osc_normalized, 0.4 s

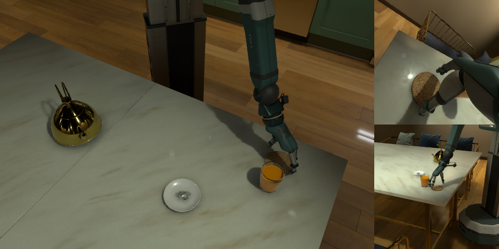R 660 190 36, 0 0 -100, 96 28 0, 96, tips 15 -12 123, 21 101 126, 4 106 125. Camera 1202 -254 909, -65 15 -75, 24 97 -1

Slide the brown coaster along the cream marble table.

[0.003, 0.005, -0.131, 0.000, 0.000, 0.000, -1.00, 0.000, 0.000, 0.000, 0.000, 0.000, 0.000, 0.000, 0.000, 0.000]
